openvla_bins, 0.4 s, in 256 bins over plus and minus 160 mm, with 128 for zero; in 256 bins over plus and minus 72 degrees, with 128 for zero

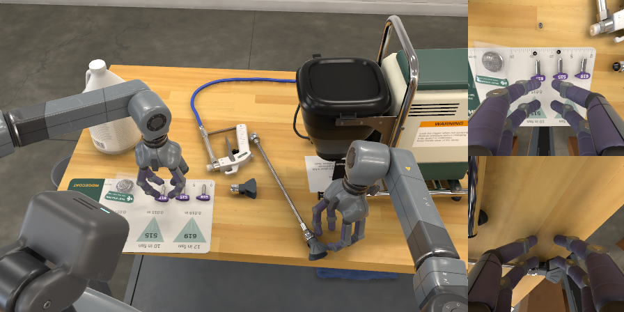R 252 204 1252, -16 74 65, 50 63 -59, 28, tips 22 -24 176, 22 24 176, -22 23 176, -22 -23 176. L -184 82 1299, 2 68 74, 100 3 -6, 18, tips 22 18 176, 22 -19 176, -22 -19 176, -22 19 176. Camera 1090, -2 -67 -74

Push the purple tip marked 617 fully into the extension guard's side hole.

128 128 128 128 128 128 47 128 128 128 128 128 128 128 128 128 128 128 128 115 138 152 128 128 128 31 128 128 128 128 128 128 128 128 128 128 128 128
